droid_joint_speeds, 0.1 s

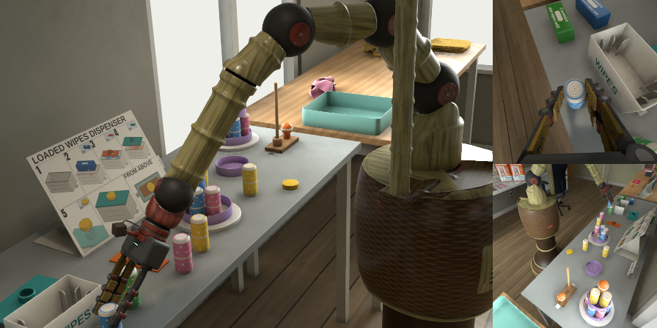R joints -72 38 39 67 107 10 61, 243 796 91, 3 64 -77, 100 -5 0, 39. Torso joints 281. Camera -828 1301 901, 71 -59 -39, -65 -75 -5

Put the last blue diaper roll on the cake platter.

[0.09, -0.13, -0.54, 0.66, -0.45, 0.04, 0.38, 0.73, 0.000]
